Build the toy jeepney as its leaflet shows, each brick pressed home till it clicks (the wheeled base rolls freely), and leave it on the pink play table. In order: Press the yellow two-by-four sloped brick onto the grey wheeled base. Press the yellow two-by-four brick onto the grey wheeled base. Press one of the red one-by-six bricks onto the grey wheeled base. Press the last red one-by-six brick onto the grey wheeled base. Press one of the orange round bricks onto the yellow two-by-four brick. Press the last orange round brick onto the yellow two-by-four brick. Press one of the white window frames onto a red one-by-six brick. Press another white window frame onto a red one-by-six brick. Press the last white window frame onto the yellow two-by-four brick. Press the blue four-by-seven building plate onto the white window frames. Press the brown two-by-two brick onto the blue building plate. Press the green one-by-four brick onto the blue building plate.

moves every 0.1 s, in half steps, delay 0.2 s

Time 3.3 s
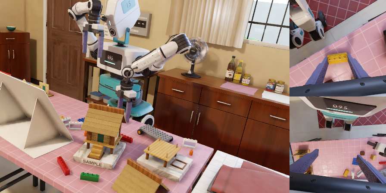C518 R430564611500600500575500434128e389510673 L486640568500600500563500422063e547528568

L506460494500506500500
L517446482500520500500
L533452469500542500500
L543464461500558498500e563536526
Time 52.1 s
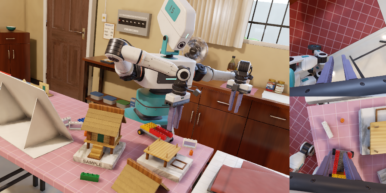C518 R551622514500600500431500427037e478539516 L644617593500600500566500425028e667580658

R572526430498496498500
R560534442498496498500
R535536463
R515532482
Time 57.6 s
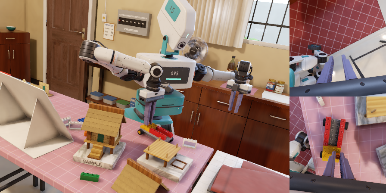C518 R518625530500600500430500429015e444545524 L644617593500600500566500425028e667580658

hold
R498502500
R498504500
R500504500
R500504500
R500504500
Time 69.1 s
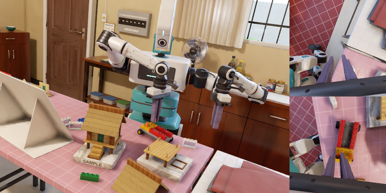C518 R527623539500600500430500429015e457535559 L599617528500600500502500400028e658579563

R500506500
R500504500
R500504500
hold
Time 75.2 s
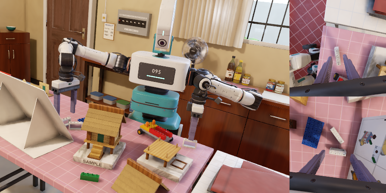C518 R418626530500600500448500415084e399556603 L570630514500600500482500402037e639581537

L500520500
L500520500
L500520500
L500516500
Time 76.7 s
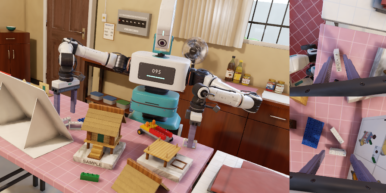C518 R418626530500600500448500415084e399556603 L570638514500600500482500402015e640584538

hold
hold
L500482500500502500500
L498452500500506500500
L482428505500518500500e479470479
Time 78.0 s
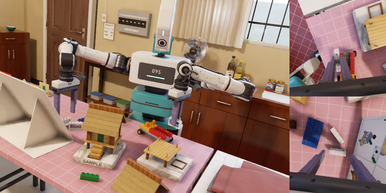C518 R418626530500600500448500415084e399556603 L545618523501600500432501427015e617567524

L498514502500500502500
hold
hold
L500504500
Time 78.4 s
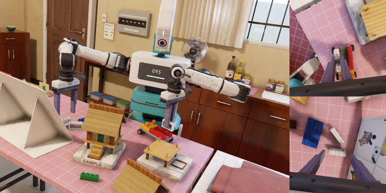C518 R418626530500600500448500415084e399556603 L542622524500600500430500429015e616569523

L498508502
L498506502
L500504500
L500504500
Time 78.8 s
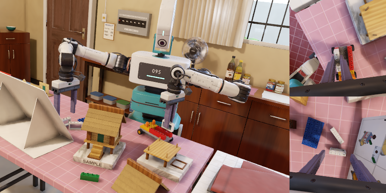C518 R418626530500600500448500415084e399556603 L542623524500600500430500429015e616569523

L500504500
hold
hold
L500500500
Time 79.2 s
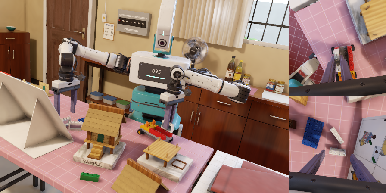C518 R418626530500600500448500415084e399556603 L542624524500600500430500429015e616570523

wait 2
L500502500
L500504500
L500504500
L500504500
L500504500
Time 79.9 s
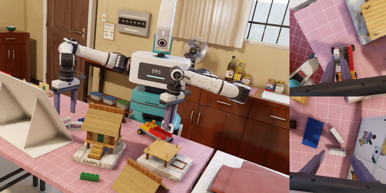C518 R418626530500600500448500415084e399556603 L542624524500600500430500429015e616570523

L500506500
L500510502500500498500
L502516502
L502520502
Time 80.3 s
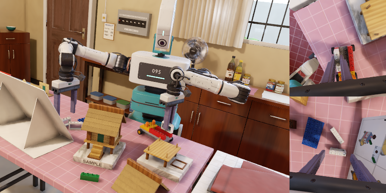C518 R418626530500600500448500415084e399556603 L542625524500600500430500429015e615570523

L502520502
L504520502502500498500
hold
hold
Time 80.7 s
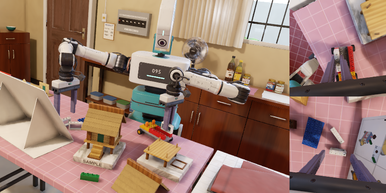C518 R418626531500600500448500415084e399556603 L542625524500600499430500429015e616570523

hold
hold
R500514498 L502512500
R500528498500502500500 L502504500502500500513
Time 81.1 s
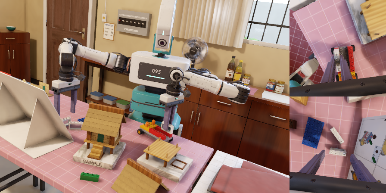C518 R418626531500600500448500415084e399556603 L542625524500600499430500429015e616571523

R500530498 L500502500
R500522498
R500520500
R500520502
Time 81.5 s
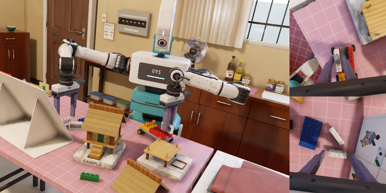C518 R418632530500600500447500415084e399558602 L542626524500600500430500429028e616571523

R500520500
R500520500 L500494500
R500518500 L500464500
R500512500 L500438500
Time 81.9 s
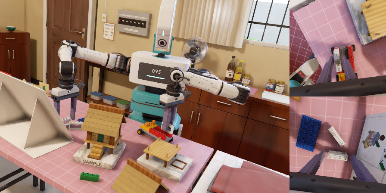C518 R418636530500600500447500415084e398559602 L542625524500600500430500429028e616570523

L500454502
hold
hold
hold
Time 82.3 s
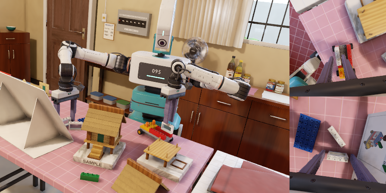C518 R418638530500600500447500415084e398560602 L542616524500600500430500429028e615566523

R500500500500500500460 L522486495e522474513
R500500500500500500460 L548474489e547464525
R500500500500500500460 L576474486
R500500500500500500460 L599484481
R500500500500500500490 L607494479
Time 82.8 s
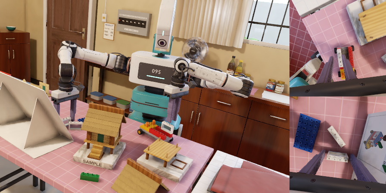C518 R418638530500600500447500415063e398560602 L552612522500600500430500429028e625562528

R500500500500500500490 L609500479
R500500500500500500490 L609504479
R502496500 L607508479
R502470500 L599514481
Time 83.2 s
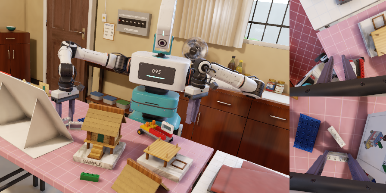C518 R418638530500600500447500415063e398560602 L573611518500600500430500429028e644567542

R504438498e506472500 L584518484
R520414497 L558520490
R544408493 L532522495
R574428490 L512514496
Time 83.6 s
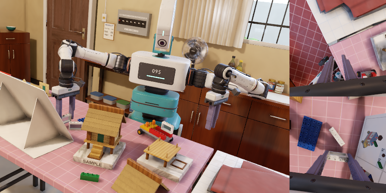C518 R419629530501600499447500415063e399555603 L593615515500600500430500429028e654571554

R598452487 L502504498
R610470485
R616480485e542464445
R616488485500496498500e546466443
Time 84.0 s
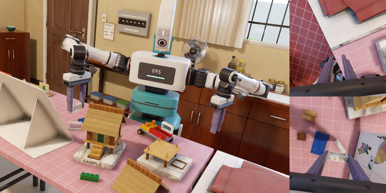C518 R437614528500600500447500415063e405548594 L596617514500600500430500429028e654571555

R615490483500488498500e550474441
R610494485500474498500e552482441
R606496485500462498500e554488444
R600498487500452498500
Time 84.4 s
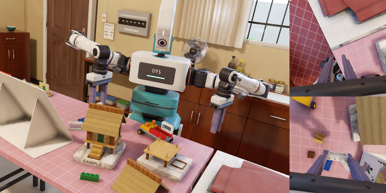C518 R463611525500600500453500412063e417541581 L596617514500600500430500429028e654571555

R596498487498448500500
R592498487498446498500
R588500489500444498500
R588502489500444498500
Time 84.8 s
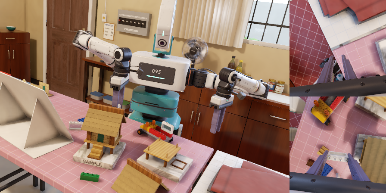C518 R485611522500600500489500401063e430540569 L596617514500600500430500429028e654571555

R588502487498444500500e567502460
R590504487498444500500e571502464
R592504487500446498500
R594508487500448498500
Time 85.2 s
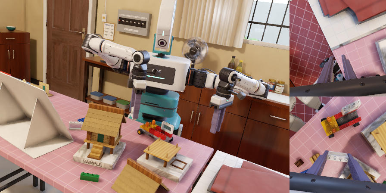C518 R505611519499600500532500405063e445542560 L596617514500600500430500429028e654571555

R596514487498452498500
R588526489498464500500
R572538490498478500500
R540540493498490498500
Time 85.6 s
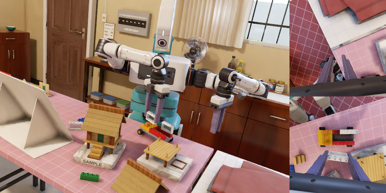C518 R526614517500600501565501424063e463546553 L596617514500600500430500429028e654571555

R512534498498496498500
R500520500
hold
hold
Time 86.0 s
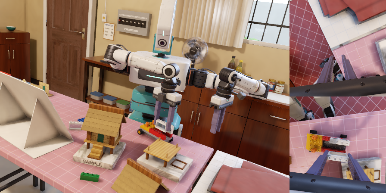C518 R534621516500600500571500430063e467550551 L596617514500600500430500429028e654571555

hold
hold
hold
R498500500
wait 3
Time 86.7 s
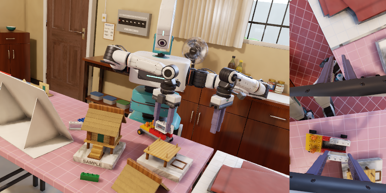C518 R534622516500600500571500430063e467550551 L596617514500600500430500429028e654571555

R500504500
R500508498
R500508498502502500500
hold
R500504500
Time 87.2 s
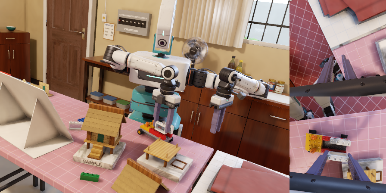C518 R533623515500600500571500429063e467551551 L596617514500600500430500429028e654571555

hold
R500504500
hold
hold
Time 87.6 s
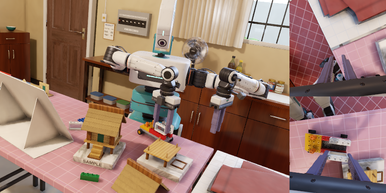C518 R533624515500600501570500429063e467551551 L596617514500600500430500429028e654571555

hold
R502500500
hold
R500502500
R500504500
R500506500
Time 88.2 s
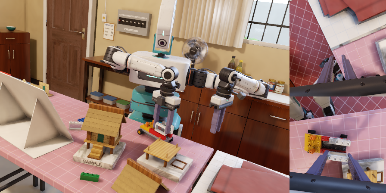C518 R534624515500600501570500429063e468552551 L596617514500600500430500429028e654571555

R500506502
R500510502
R500514502500500502500
R500518504
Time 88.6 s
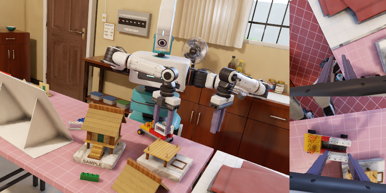C518 R534625515500600500570500429063e467552551 L596617514500600500430500429028e654571555

R500518504
R500518504
hold
hold
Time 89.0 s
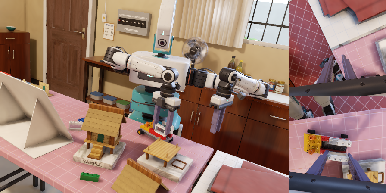C518 R534625515500600500571500429063e468552551 L596617514500600500430500429028e654571555

hold
hold
R500510502
R500502500500500500514
R500500500
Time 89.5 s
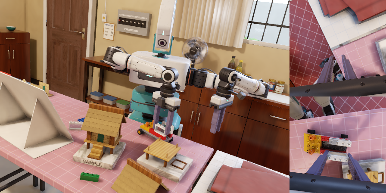C518 R534625515500600500571500429063e468552551 L596617514500600500430500429028e654571555

hold
hold
R500494500
R500466500
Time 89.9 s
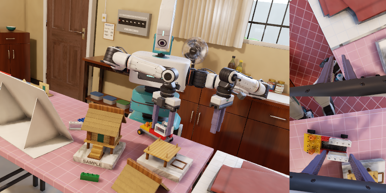C518 R534625515500600500571500429077e468552551 L596617514500600500430500429028e654571555

R496438500500500500460
R474444503500500500460e478466513
R446466506500504500460
R410482507500510500500
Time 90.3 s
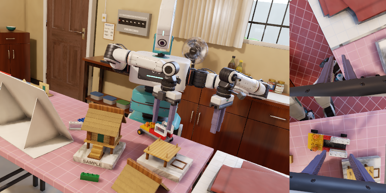C518 R530614516500600499570500429077e466547552 L596617514500600500430500429028e654571555

R386492511502514500465
R376498512502518500500
R376502512502522500500
R376504510502524500500e409500549
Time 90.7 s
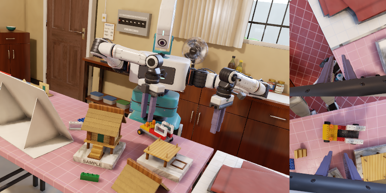C518 R508613518500600499563499422036e444545558 L596617514500600500430500429028e654571555

R378506512502526502500
R378506512502526502500
R378508510500526502500
R378512512500526502500
